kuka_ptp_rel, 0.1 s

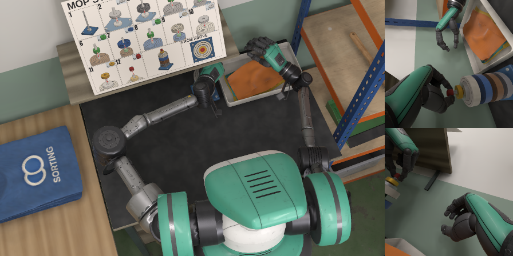R joints 46 5 5 45 115 -58 -104, 709 -119 135, 62 71 -34, 27 21 94, 20, tips 15 29 124, 21 64 125, 4 65 125, -12 64 122, -28 67 109. L joints 99 36 -100 102 31 -51 20, 627 54 185, 66 34 -67, -52 85 -7, 3, tips 12 -34 123, 16 -59 125, 7 -46 63, -11 -43 56, -22 -42 51. Torso joints 249. Base. Camera -278 143 1709, 41 -1 -91, -12 -99 -4

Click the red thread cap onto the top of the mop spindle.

L: PTP_REL {A1 -0.09, A2 -0.02, A3 -0.01, A4 -0.02, A5 -0.12, A6 0.01, A7 0.07}
L: GRIP(0.0)
